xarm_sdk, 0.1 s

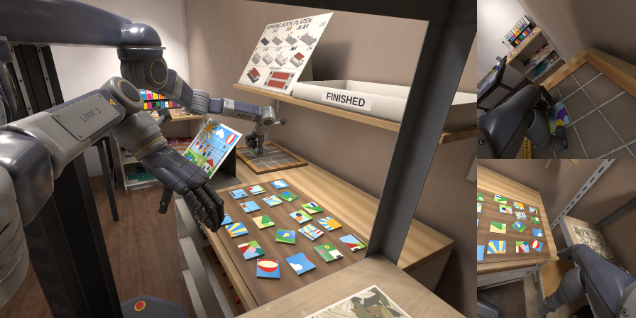R 343 -80 174, 0 0 -100, 100 0 0, 96, tips 15 -12 123, 21 106 124, 4 106 125, -13 107 122, -28 104 102. L 327 699 12, 0 0 -100, 62 -79 0, 28, tips 16 -18 107, 16 -77 108, 6 -45 64, -10 -42 58, -22 -41 52. Base. Camera 535 -444 458, -23 89 -39, 97 26 1
right.set_servo_cartesian([343.3, -79.9, 174.4, -179.9, 0.0, 90.0])
right.set_gripper_position(850)
right.move_thumb(15.0, -12.0, 123.1)
right.move_index(21.1, 105.7, 124.2)
right.move_middle(3.9, 106.3, 125.3)
right.move_ring(-12.5, 106.7, 121.6)
right.move_little(-28.1, 104.4, 102.2)
left.set_servo_cartesian([327.3, 699.0, 12.4, 180.0, 0.0, 38.1])
left.set_gripper_position(252)
left.move_thumb(16.3, -17.6, 106.9)
left.move_index(16.3, -77.3, 107.7)
left.move_middle(6.2, -44.8, 64.1)
left.move_ring(-10.3, -41.7, 57.6)
left.move_little(-21.7, -40.8, 52.5)
base.move(0.0, 0.0, 0.0)

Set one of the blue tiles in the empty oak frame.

right.set_servo_cartesian([343.2, -80.0, 174.4, -179.9, 0.0, 90.0])
left.set_servo_cartesian([327.4, 699.4, 14.2, 180.0, 0.0, 38.2])
left.set_gripper_position(243)
left.move_thumb(16.3, -16.7, 106.9)
left.move_index(16.3, -76.3, 107.7)
left.move_middle(6.2, -44.8, 64.0)
left.move_ring(-10.5, -41.9, 57.5)
left.move_little(-21.1, -40.0, 53.0)
base.move(0.0, -0.2, 0.0)
